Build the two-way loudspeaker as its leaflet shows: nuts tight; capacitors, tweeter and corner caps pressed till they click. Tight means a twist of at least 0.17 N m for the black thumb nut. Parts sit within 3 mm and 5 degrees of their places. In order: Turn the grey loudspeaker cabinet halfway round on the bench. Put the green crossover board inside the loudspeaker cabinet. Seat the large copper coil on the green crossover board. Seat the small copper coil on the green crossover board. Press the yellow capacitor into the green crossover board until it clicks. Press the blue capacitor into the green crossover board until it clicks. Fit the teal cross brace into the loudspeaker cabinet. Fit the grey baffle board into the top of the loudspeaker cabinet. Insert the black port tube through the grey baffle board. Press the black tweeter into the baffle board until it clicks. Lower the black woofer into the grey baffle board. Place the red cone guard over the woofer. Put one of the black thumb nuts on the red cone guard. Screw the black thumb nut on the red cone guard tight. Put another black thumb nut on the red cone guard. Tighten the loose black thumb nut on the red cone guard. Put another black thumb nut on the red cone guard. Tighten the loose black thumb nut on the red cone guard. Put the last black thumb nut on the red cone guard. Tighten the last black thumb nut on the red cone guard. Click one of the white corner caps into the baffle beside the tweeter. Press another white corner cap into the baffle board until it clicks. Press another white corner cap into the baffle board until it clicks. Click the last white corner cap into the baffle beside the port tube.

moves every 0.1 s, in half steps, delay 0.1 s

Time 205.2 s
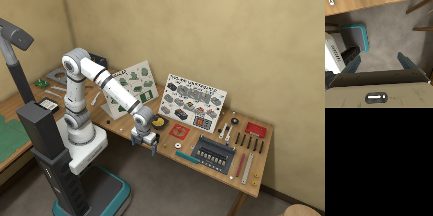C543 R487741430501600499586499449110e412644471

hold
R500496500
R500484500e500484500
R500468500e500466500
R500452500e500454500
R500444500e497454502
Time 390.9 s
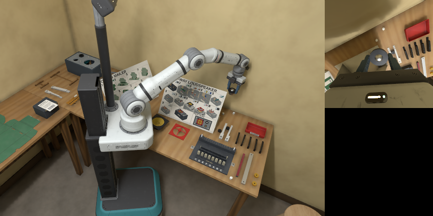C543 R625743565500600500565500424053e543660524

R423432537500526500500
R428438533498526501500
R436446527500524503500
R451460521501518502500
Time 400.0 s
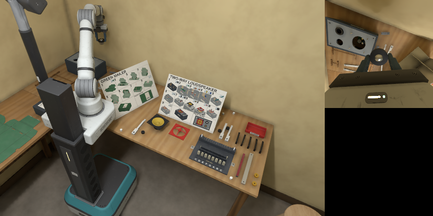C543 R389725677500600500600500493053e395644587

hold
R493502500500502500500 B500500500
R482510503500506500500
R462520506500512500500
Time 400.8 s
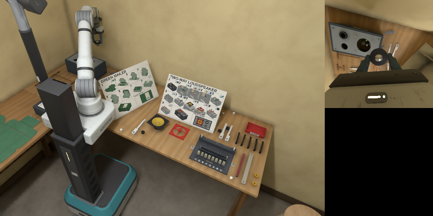C543 R376732679500600499598500478053e388650592

R409550515500530500500
R407552516502530499500
R410552516502530499500
R411552513501532502500
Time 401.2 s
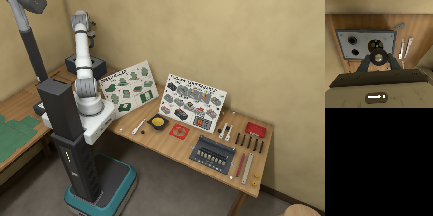C543 R357743682501600500590499457053e378660597

R412552512501532502500
R412554512500532500500
R414554511500532500500
R424548508500530500500
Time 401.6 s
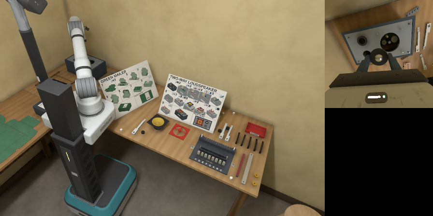C543 R339754685501600499578499438053e368674601

R438538506501526502500
R456524505503518500500
R475514503500510500500
R488506501500504500500
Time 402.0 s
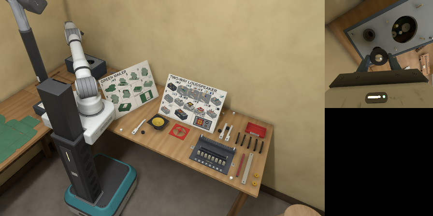C543 R327762686500600500567500426053e363683603

hold
hold
hold
hold
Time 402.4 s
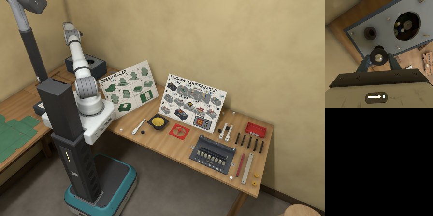C543 R327762686500600500566500425053e362684603

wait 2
R499506498
R499516498
R500526497
R500530497
R500530497
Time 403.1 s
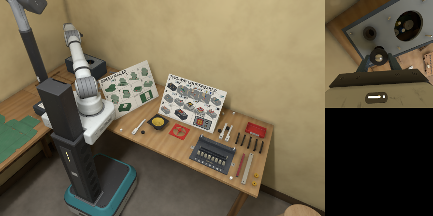C543 R326766686500600500566500425053e362686603

R500528500
R500526500
R500526500
R500524500
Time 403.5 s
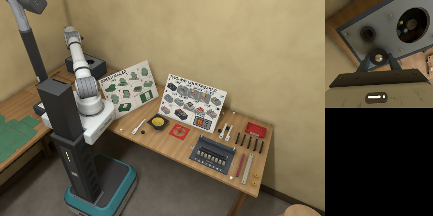C543 R326772686500600500566500425053e362688604

R500518500
R500508500
hold
hold
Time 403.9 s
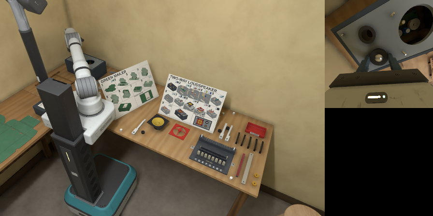C543 R326775686500600500566500425053e362690604

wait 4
R500510500
R500516500
R500522500
R502526499
R502530499
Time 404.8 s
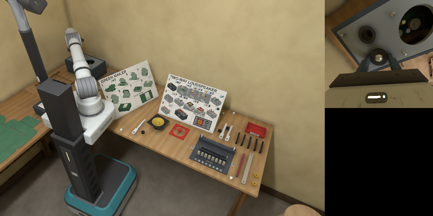C543 R326775686500600501566501425053e362690605

hold
R500530500
R500528500
R500522500
R500514500
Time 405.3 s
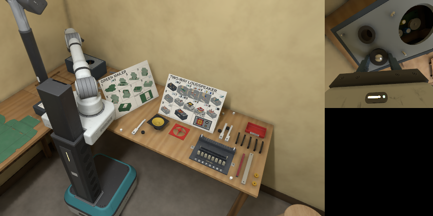C543 R326775686499600501566501425053e362690605

R500508500
R500504500
R500502500
hold
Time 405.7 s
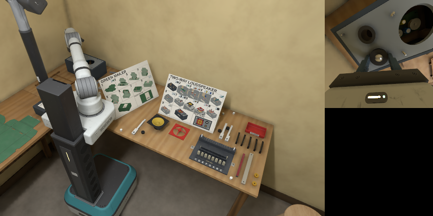C543 R326775686499600501566501425053e362689604

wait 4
R500502500499500498511
hold
hold
hold
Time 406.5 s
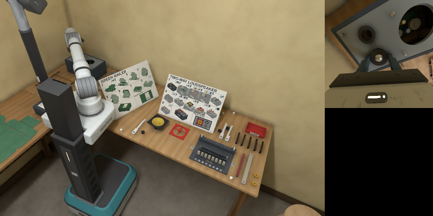C543 R326775686499600501566501425058e362689604

hold
hold
hold
R500492500
R502482499
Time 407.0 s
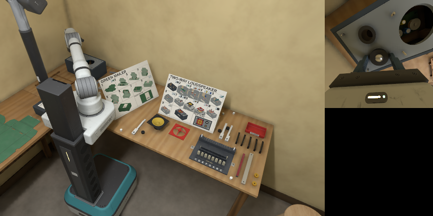C543 R326775686500600500566500425064e362689604

R503464498
R507448492
R525436477
R545432460
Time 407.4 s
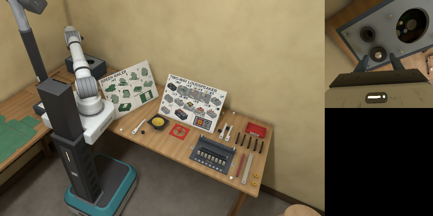C543 R327767685500600500566500425064e363680602

R562434442
R572442432
R578452430
R581460428
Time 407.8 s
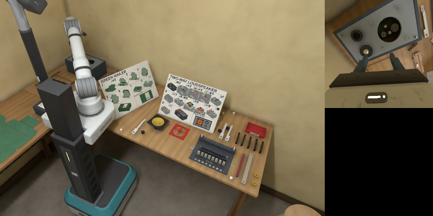C543 R341755673500600501566501425064e372656592

R582464425497498500500
R582466425
R582470425
R582472425
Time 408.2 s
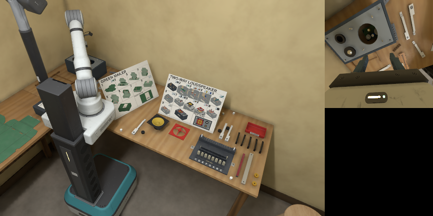C543 R357748658500600500567500426064e382640580

R582474425
R583474427
R584476426
R583478424
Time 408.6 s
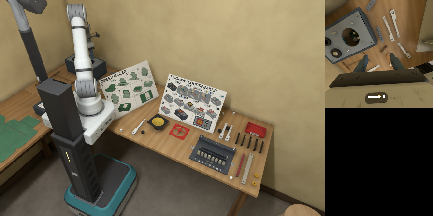C543 R375742643500600500567500426064e391629567

R583478424
R582478425500498500500
R582480425
R583480424
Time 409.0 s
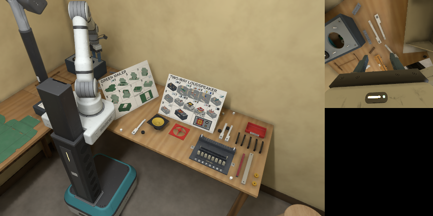C543 R392738628499600500568501426064e398621553

R584480426
R584482426
R584484426499498498500
R584484426
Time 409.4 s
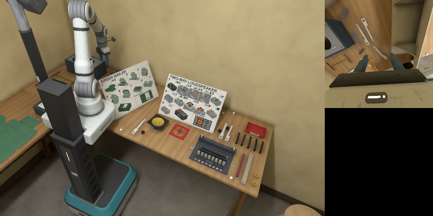C543 R409734612499600500568501427064e403616539

R584486426
R586488425
R587492426499498498500
R587496426
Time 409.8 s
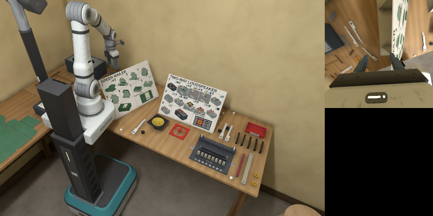C543 R427732597500600500568500427064e405614527

R588504428499498498500
R587514429499498498500
R585526430499496498500
R585536433499496498500
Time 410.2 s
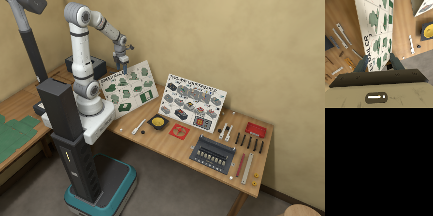C543 R444734582500600500570500428064e406614523

R582544432499496498500
R580550434500496500500
R579552435500494500500
R579556435
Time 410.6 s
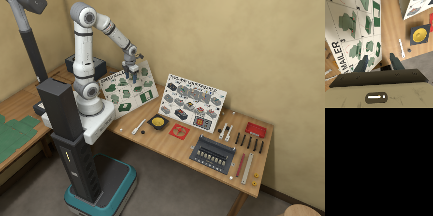C543 R461743568499600501572501431064e416615527

R577558436499496498500
R577560436499496498500
R575562437499494498500
R575564437499494498500
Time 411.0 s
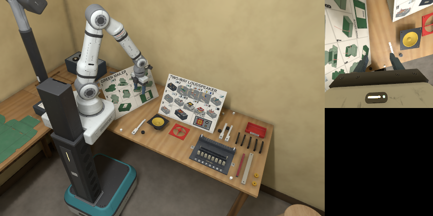C543 R476755554499600500574501433064e432620530

R574564436499494498500
R574564436499496498500
R573564437499496498500
R572564440499494498500
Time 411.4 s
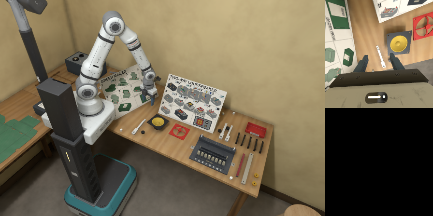C543 R491767541500600500577500436064e451628528

R567558446
R557548453499496498500
R541534468
R525522479
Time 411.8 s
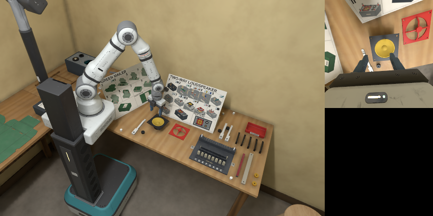C543 R503778531500600500579500438064e464637524

R513510491
R505502496500500500500
hold
hold
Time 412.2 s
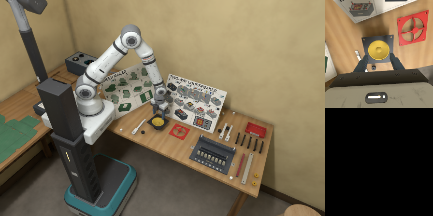C543 R506780529500600500579500438064e466638524

hold
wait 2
R500508500500500500496
R500518500
R500534500
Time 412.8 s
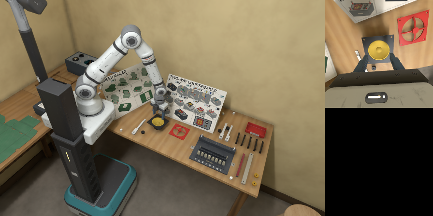C543 R506782529500600500579500438062e467639524

R499544498
R499548498
R500542500
R500532500
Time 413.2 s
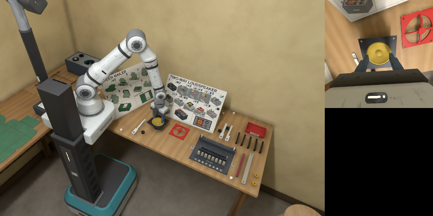C543 R506791529500600500579500438060e473646525

R500520500
R500510500
hold
R500502500
hold
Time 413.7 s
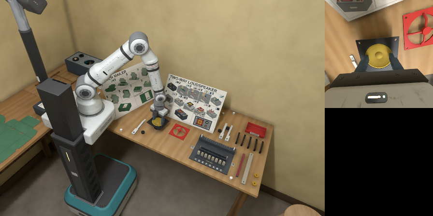C543 R506794529500600500579499438060e475647525

hold
hold
hold
R500502500500500500509
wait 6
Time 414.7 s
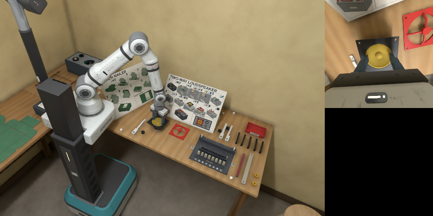C543 R505794529501600500579499438063e475647525

hold
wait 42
R500496500
R500488500
R500468500
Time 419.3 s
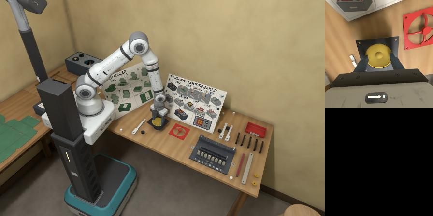C543 R505794529500600500579500438063e474647525

R500444500
R500424500
R498410501
R488404511
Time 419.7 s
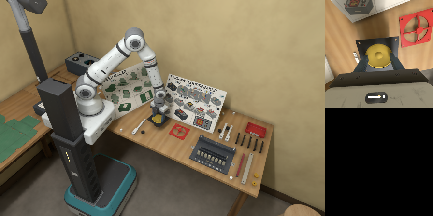C543 R506782529500600500579499438063e465637524

R473402527
R459408545500498500500
R447414556
R442422563
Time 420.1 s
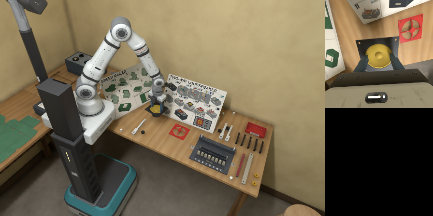C543 R499763535500600500579499439063e447625525

R437428566
R434434568501498502500
R432436570
R430438571500498500500
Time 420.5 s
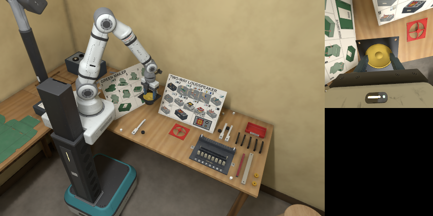C543 R486749549500600500580500440063e428618527

R432438572
R431442575500498500500
R431444575
R430446576
